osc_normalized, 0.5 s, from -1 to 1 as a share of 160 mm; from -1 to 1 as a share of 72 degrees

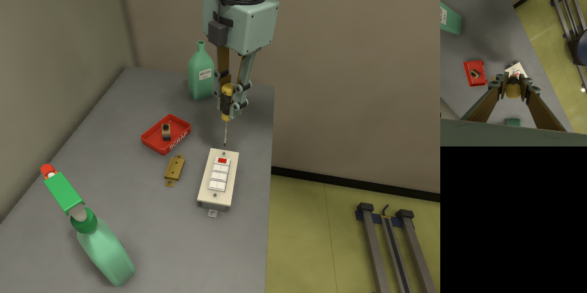R 944 -349 238, 0 0 -100, -79 62 0, 31. Base. Camera 904 151 631, 7 -67 -74, -98 -17 5

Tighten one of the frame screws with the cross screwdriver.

[0.022, -0.009, -0.005, 0.001, 0.004, 0.593, 1.00, 0.000, 0.000, 0.000]
